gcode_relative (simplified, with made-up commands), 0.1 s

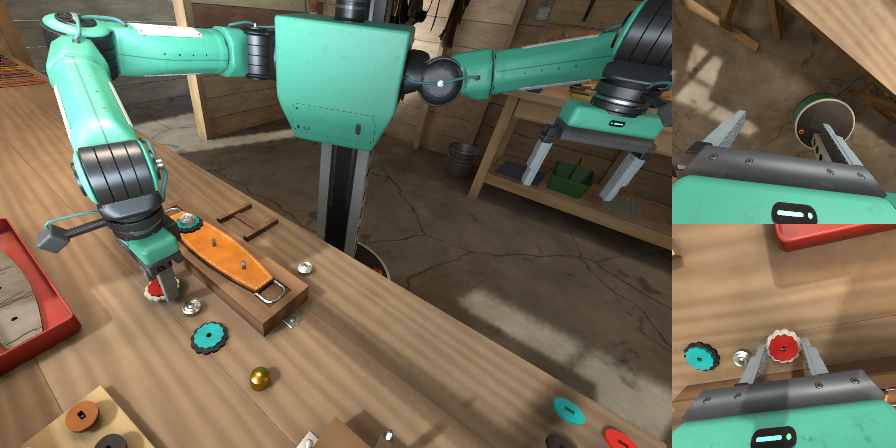R 674 -133 21, 0 0 -100, -39 -92 0, 49. L 414 474 216, 0 0 -100, 0 -100 0, 110. Base. Camera 938 207 430, -78 -16 -60, -27 96 8

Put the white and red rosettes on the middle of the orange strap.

T1 G91 G1 X-1.8 Y1.2 Z13.2 A0.0 B0.0 C0.0 S44.3
